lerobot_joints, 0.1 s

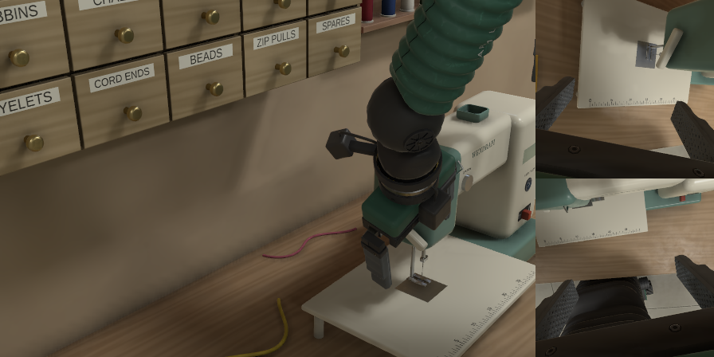R joints -6 -6 5 120 1 66 11, 355 -137 1180, 0 0 -100, 0 -100 0, 110. L joints 45 29 36 131 39 27 -58, 423 137 1004, 18 -52 -84, -21 -85 48, 110. Torso joints 723. Camera 95 844 1446, 56 -72 -42, -79 -61 -2
{"right_j1.pos": -5.7, "right_j2.pos": -6.1, "right_j3.pos": 5.4, "right_j4.pos": 120.1, "right_j5.pos": 0.6, "right_j6.pos": 66.0, "right_j7.pos": 10.8, "right_grip.pos": 100, "left_j1.pos": 45.3, "left_j2.pos": 29.4, "left_j3.pos": 35.8, "left_j4.pos": 130.7, "left_j5.pos": 39.0, "left_j6.pos": 26.6, "left_j7.pos": -58.3, "left_grip.pos": 100, "t1.pos": 722.9}

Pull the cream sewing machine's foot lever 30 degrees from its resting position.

{"done": true}
